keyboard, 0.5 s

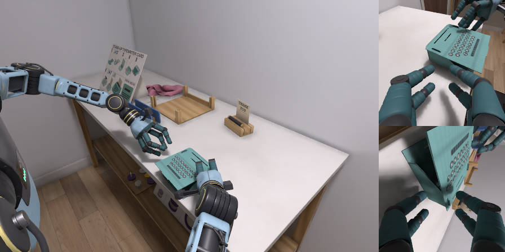R 47 470 479, 0 49 87, -17 -86 49, 49, tips 19 -33 132, 19 32 131, -19 33 131, -19 -33 131. L -101 461 623, 72 59 -36, -45 0 -89, 25, tips 19 20 131, 19 -20 131, -19 -20 131, -19 21 131. Base. Camera 528, -1 52 86, 100 2 0

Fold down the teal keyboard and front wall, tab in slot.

R> d25 r8 s42 k1 j8 x18 thumb 0 13 0 index 0 -12 0 middle 0 -11 0 ring 0 12 0 L> d69 r50 s40 k1 e10 j6 z16 thumb 0 8 0 index 0 -8 0 middle 0 -9 0 ring 0 8 0
